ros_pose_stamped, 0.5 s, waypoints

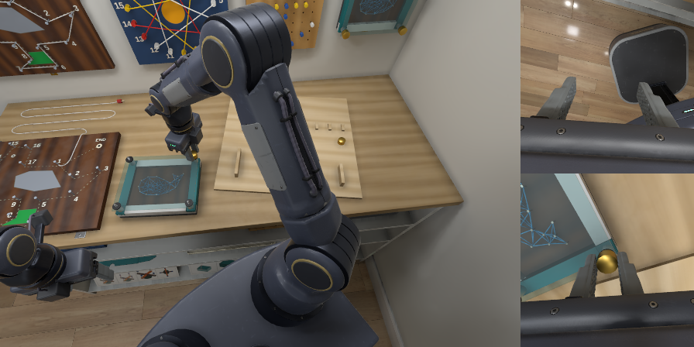R 514 -141 75, 1 0 -100, 58 -82 0, 24. L 311 200 121, 0 0 -100, -35 -94 0, 72. Base. Head -36 58. Camera 28 -40 690, 43 -31 -85, -59 -81 0
right_pose: {position: {x: 0.5137, y: -0.1410, z: 0.0751}, orientation: {x: 0.953, y: 0.304, z: 0.003, w: 0.000}}
right_gripper: {position: 0.0239}
left_pose: {position: {x: 0.3109, y: 0.2000, z: 0.1212}, orientation: {x: -0.984, y: 0.177, z: 0.000, w: 0.001}}
left_gripper: {position: 0.0723}
base: {forward: 0.0000, left: 0.0000, turn_left: 0.000}
head: {pan: -0.627, tilt: 1.015}

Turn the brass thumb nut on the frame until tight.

right_pose: {position: {x: 0.5133, y: -0.1410, z: 0.0743}, orientation: {x: 0.973, y: -0.232, z: 0.000, w: -0.001}}
right_gripper: {position: 0.0113}
left_pose: {position: {x: 0.3110, y: 0.2001, z: 0.1212}, orientation: {x: -0.984, y: 0.177, z: 0.000, w: 0.001}}
head: {pan: -0.625, tilt: 1.015}
